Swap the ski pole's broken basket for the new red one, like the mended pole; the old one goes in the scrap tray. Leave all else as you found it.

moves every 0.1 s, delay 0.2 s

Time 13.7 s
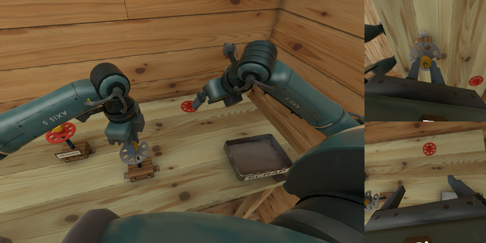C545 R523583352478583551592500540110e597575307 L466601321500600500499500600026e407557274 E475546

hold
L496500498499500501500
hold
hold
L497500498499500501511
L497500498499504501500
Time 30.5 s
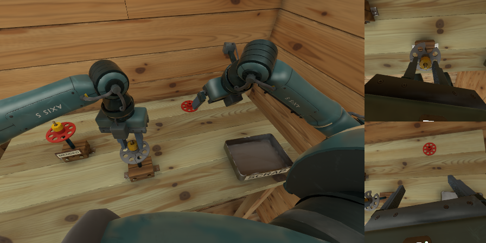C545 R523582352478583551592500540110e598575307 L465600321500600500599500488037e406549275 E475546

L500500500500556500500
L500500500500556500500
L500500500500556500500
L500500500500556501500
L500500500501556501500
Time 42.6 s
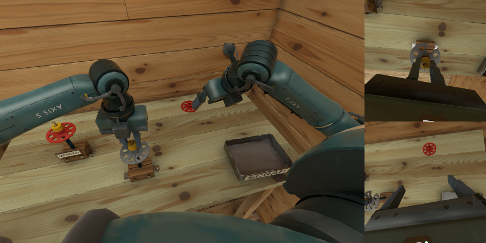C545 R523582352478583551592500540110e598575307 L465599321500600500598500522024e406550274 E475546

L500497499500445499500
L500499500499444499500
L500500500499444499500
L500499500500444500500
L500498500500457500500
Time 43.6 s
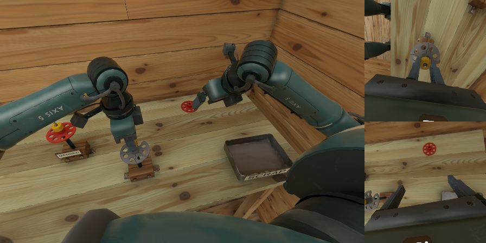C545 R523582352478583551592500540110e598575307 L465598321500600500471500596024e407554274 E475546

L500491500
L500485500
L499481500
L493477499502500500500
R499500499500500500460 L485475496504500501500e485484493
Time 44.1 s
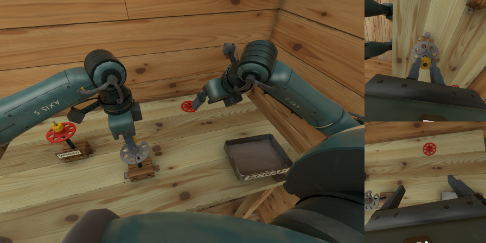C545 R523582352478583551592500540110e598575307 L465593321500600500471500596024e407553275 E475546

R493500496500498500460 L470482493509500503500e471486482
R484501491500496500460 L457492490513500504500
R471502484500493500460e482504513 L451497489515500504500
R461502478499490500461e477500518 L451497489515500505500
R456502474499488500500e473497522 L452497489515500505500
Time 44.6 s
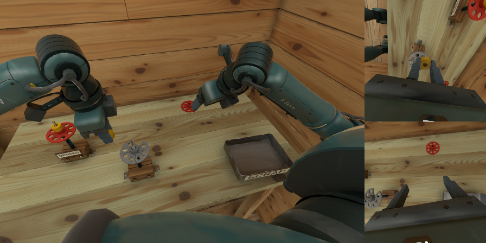C545 R518583349476583550590500544084e595576309 L450585318496599516471483594024e395547267 E475546

R454503473499488500500e468499521 L454497490515500505500
R454503473499488500500e465498521 L459497491513500504500
R454503473499487500500e464494520 L465497492511500503500
R454504473499487500500e463494518 L472498494509500503500
R456503474499488500500e460498513 L478497495507500503500
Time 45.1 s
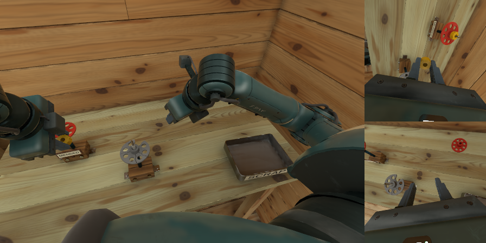C545 R494584335466584543578500562050e580575319 L426583312488590542474457586024e377547244 E475546

R460503476499489500500e464495511 L485498497505500502500
R465502480500491500500e470493510 L490499498503500501500
R472502484500492500500
R479501487499494500500
R485501491499496500500
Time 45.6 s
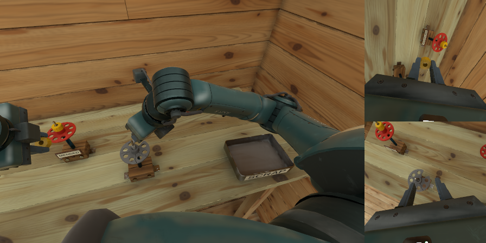C545 R473586323459584535564500577050e560573327 L417582310485585551476447581024e372547231 E475546

R491501494500497500500 L500500500
R496500497
hold
hold
R497507502500500501494
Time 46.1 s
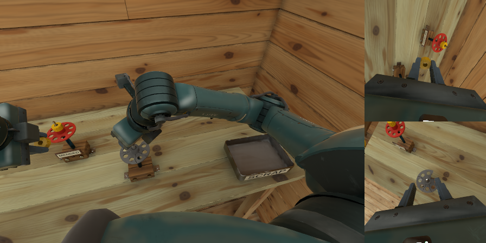C545 R467586319457585532560500580050e553573328 L417582310485585551475447581024e372547230 E475546

R494514504
R493521506
R493523505
R494523504
R496520502
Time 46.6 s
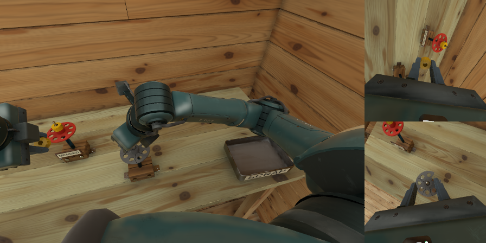C545 R464593321457584532560500580044e554575326 L417582310485585550475447581024e372547230 E475546

R499517501
R500513500
R500508500
R500505500
R500503500
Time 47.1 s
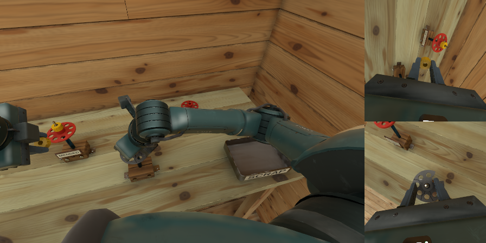C545 R463602322457584532560500580044e555579324 L417582310485585550475447581024e372547230 E475546

hold
hold
R500500500500500500494
hold
R500500500500500500494
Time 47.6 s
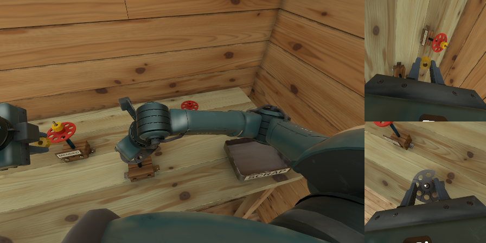C545 R463603322457584532560500580042e556580323 L417582310485585550475447581024e372547230 E475546

hold
R500500500500500500494
hold
R498500498499500500494
hold
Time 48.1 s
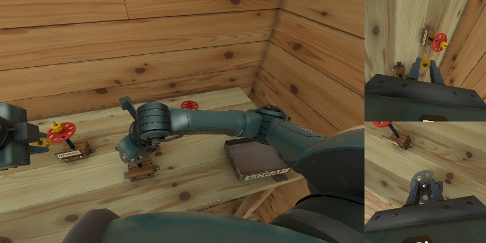C545 R463603322457584532560500580027e556580323 L417582310485585550475447581024e372547230 E475546

R498500498500499500494
hold
hold
hold
R498496497
R498490497
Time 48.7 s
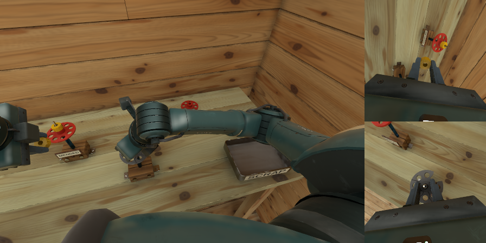C545 R463603322457585532560500580026e556580323 L417582310485585550475447581024e372547230 E475546

R498482498
R498476498 L500500499501500500500
R498473498
R501472499 L500500500
R509470502499502500500
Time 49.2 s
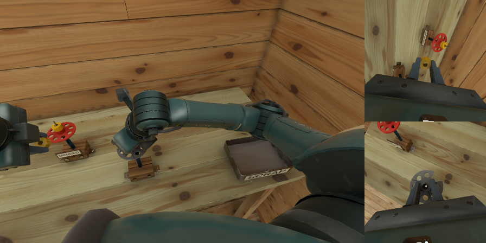C545 R463595322457585532560500580026e554577325 L417582310485585551475447581024e372547230 E475546

R520471504499504500500
R536486506500507500500
R548503509500510500500
R552511515500512500500
R551512521500512500500
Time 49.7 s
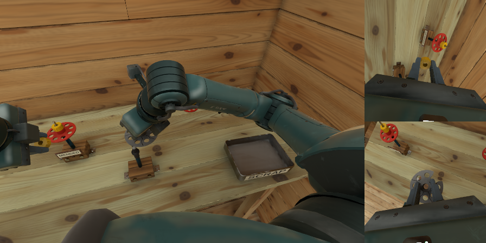C545 R475584324459585534565501576026e558571328 L417582310485585551475447581024e372547230 E475546

R548512526500512499500
R547512529500512499500
R548511528500511500500
R550510525500510500500
R551509521500510500500
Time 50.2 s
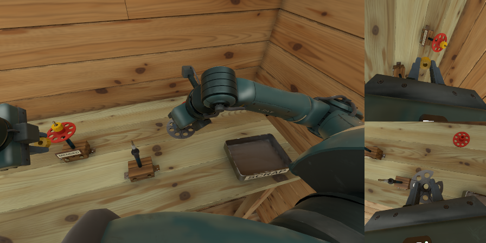C545 R501590337468585542581501559026e587569319 L417582310485585551475447581024e372547230 E475546

R552509518501510499500
R554509514500510499500
R555509509500510500500
R555510505500509500500
R555511500500509500500
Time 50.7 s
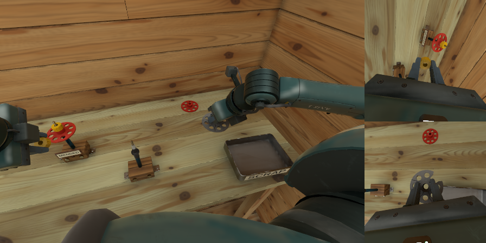C545 R529595346477585548590501543026e612552302 L417582310485585551475447581024e372547230 E475546

R554513495500510500500e509444466
R550516489500510499500
R543521480500507499500
R534526472499504500500
R525527477
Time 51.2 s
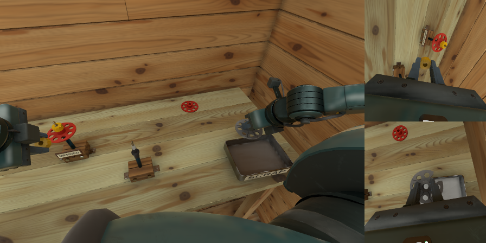C545 R557603344486585551596500527026e621521284 L417582310485585551475447581024e372548230 E475546

R519526487
R514522494
R508514497
R503507498
R501502499
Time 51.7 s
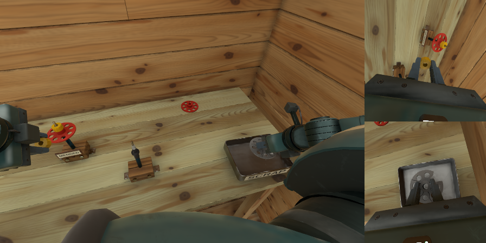C545 R568616336486585551597501525026e622517278 L417582310485585551475447581024e372548230 E475546

hold
hold
hold
R498507503
R497514504
R498520504
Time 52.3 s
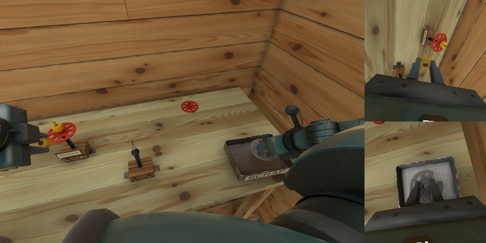C545 R569617336487585551597501524026e622518278 L417582310485585551475447581024e372548230 E475546

R499523503501501499500e503528506
R499521502e506530498
R499516502e505526495
R500514500e504522494
R500513499e504521493
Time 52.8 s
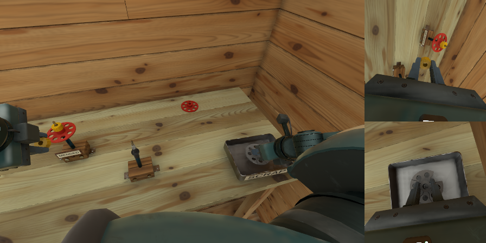C545 R568628337488584552597500524026e623530281 L417582310485585551475447581024e372548230 E475546

R499512500e503519492 Le500500500
R499509500e501514493
R499505499500500501524e500508496
R500503499e499503499
Re500500500
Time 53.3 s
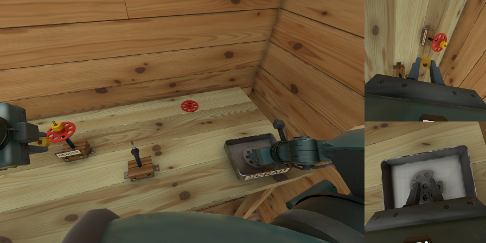C545 R568633338488584552597500524026e625540278 L417582310485585551475447581024e372547230 E475546

hold
hold
hold
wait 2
R500493500
R500484500
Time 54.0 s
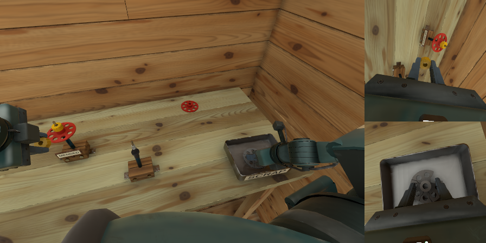C545 R568634337487584552597500524050e625541278 L417582310485585551475447581024e372547230 E475546

R500472500
R498462502
R492459511
R483462522
R473477533501500500500
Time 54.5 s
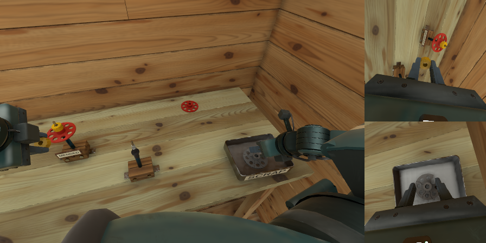C545 R567621338487584552597500524050e627538270 L417582310485585551475447581024e372547230 E475546

R468493541502500500500
R465500545
R465502544501500500500
R465502543502499501500
R466503543e470502546
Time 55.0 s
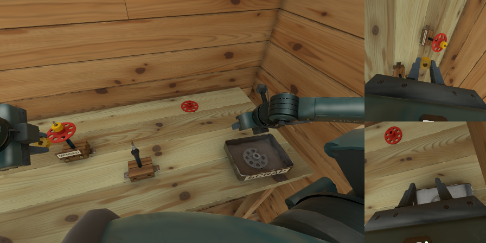C545 R551613357487584553597500524050e621540289 L417582310485585551475447581024e372547230 E475546

R465503543502500500500e465501544
R465502544502500500500e463501540
R465503543502500500500e461502536
R466503543502500501500
R466505543502499501500
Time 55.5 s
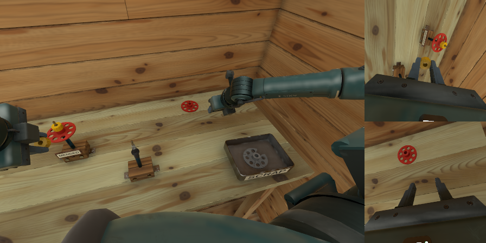C545 R532614381486582555597500525050e603542314 L417582310485585551475447581024e372547230 E475546

R467508542502499500500
R471512537
R475516531501500500500
R482518524e468510511
R487517518e474508507
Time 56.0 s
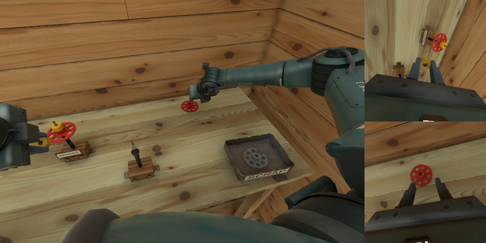C545 R515618402485581557597500525050e581545329 L417582310485585551475447581024e372547230 E475546

R492514511
R496510506
R499505503
hold
hold
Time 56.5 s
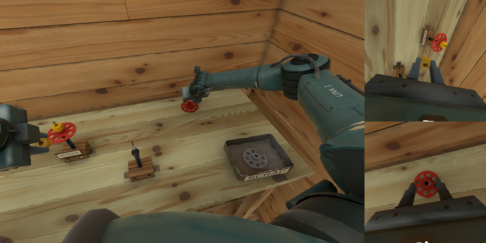C545 R509626410485581557597500525050e568550332 L417582310485585551475447581024e372547230 E475546

hold
R499505503500500500494
R498510507
R498514507
R499516504
R500515502
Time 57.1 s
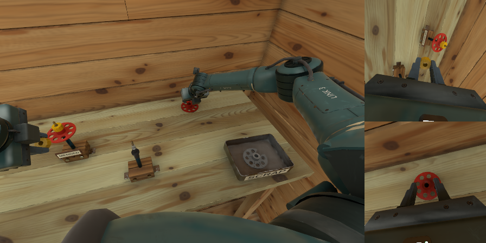C545 R508629412485581557597500525044e566552333 L417582310485585551475447581024e372547230 E475546

R500512501
R500507500
R500504500
hold
R500501500
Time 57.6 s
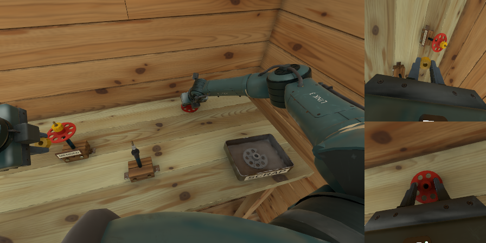C545 R508635413485581557597500525044e562556332 L417582310485585551475447581024e372547230 E475546

R500500500500500500494
hold
hold
R500500500500500500494
hold
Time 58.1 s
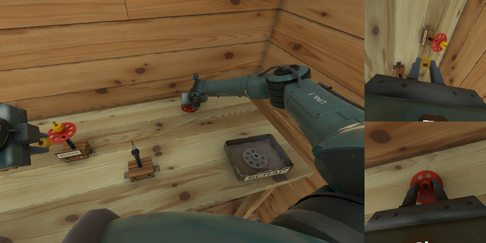C545 R508635413485581557597500525038e562556332 L417582310485585551475447581024e372547230 E475546

R500500500500500500494
hold
R500500500500500500494
hold
R500500500500500500494
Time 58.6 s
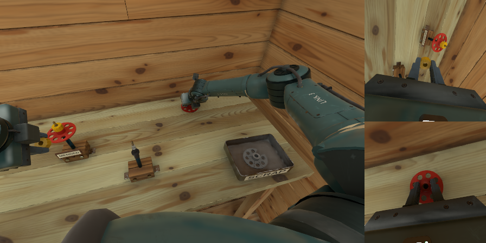C545 R508635413485581557597500525027e562556332 L417582310485585551475447581024e372547230 E475546

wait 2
R500494500500499500500
R499485500500497500500
R498471498500494500500
R496461495500492500500
R494454489500491500500
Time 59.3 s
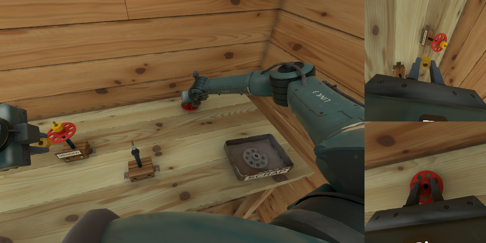C545 R508631412483581557596500528026e564555332 L417582310485585551475447581024e372547230 E475546

R490452481500490500500e522473497
R485456472500489500500e520473496
R481462464499489500500e518480495
R478471458499489500500e516487495
R476477454500489500500e510490496
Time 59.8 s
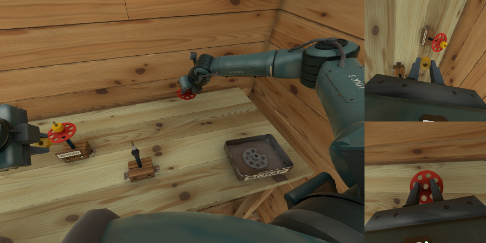C545 R503607402473580553589500546026e575542331 L417583310485585551475447581024e372548230 E475546

R475482452500490500500e507491497
R474485451499490500500e504491498
R474485451499489500500
R475485451499489500500
R474484451500489501500
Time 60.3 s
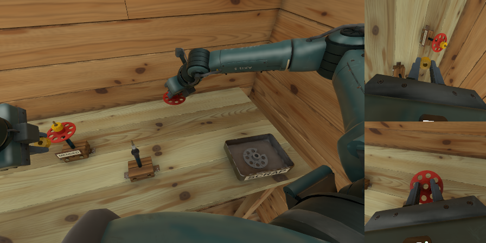C545 R490595377463580547578499562026e580535329 L417582310485585551475447581024e372547230 E475546

R475485451500489500500
R475487450499489500500e488490504
R474489450499490500500
R475493451500492500500
R477497454
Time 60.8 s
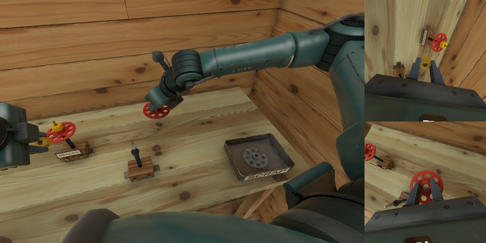C545 R477587350455580538564500577026e577532330 L417582310485585551475447581024e372547230 E475546

R480500460499498500500
R483503466e472497505
R487503473
R490503478
R493502485
